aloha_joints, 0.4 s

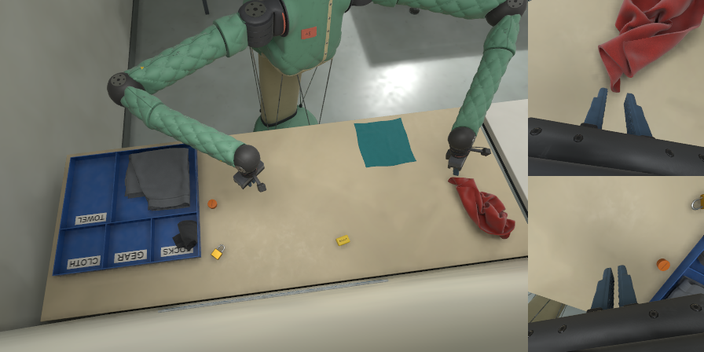R joints 88 87 -90 123 89 -89 16, 572 -522 242, 0 0 -100, 34 -94 0, 8. L joints 95 46 -118 97 -121 64 -88, 886 328 96, 42 24 -88, 47 -88 -1, 26. Torso joints 718. Base. Camera 942 -627 1237, -34 15 -93, 45 89 -2
[1.663, 0.800, -2.051, 1.697, -2.117, 1.120, -1.529, 0.24, 1.541, 1.518, -1.565, 2.140, 1.551, -1.548, 0.279, 0.07, 0.718, 0.000, 0.000, 0.000]

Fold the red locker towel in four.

[1.605, 0.765, -2.089, 1.682, -2.368, 1.171, -1.256, 0.24, 1.539, 1.518, -1.567, 2.140, 1.548, -1.544, 0.279, 0.08, 0.720, 0.000, 0.000, 0.000]
